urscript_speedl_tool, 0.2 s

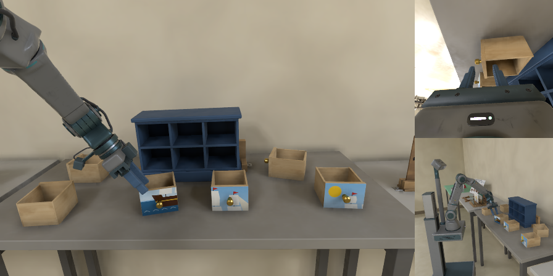R -189 323 635, 52 85 9, -18 0 98, 41. Base. Camera 416, -2 30 95, 100 5 0

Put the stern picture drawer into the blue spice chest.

speedl(in_tool([0.004, 0.009, 0.100, 0.00, 0.00, 0.00]), a=5)
rq_move(160)
set_base([0.000, 0.000, 0.00])
